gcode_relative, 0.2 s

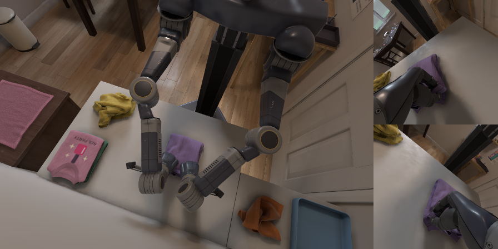R 535 -63 821, 8 0 -100, -100 2 -8, 4, tips 15 37 126, 21 55 126, 4 56 126, -13 53 122, -28 55 110. L 527 65 823, 8 2 -100, 96 25 8, 5, tips 15 -36 125, 21 -56 126, 4 -57 126, -13 -55 122, -27 -55 109. Base. Camera 657 34 1615, -41 -9 -91, -37 92 7

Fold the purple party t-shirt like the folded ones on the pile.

T1 G91 G1 X8.3 Y0.9 Z0.1 A0.0 B-3.1 C0.0 S13.8
T1 M100 (thumb) -0.3 -5.7 -0.2
T1 M100 (index) 0.0 6.2 -0.6
T1 M100 (middle) -0.1 4.6 0.5
T1 M100 (ring) 0.3 3.1 -0.1
T1 M100 (little) 0.9 3.3 -0.6
T2 G91 G1 X7.7 Y1.3 Z0.3 A0.8 B-3.0 C0.0 S18.3
T2 M100 (thumb) 0.0 5.7 -0.4
T2 M100 (index) 0.3 -5.2 -1.5
T2 M100 (middle) -0.1 -5.2 -0.7
T2 M100 (ring) 0.0 -4.7 -0.6
T2 M100 (little) -0.1 -5.3 0.0
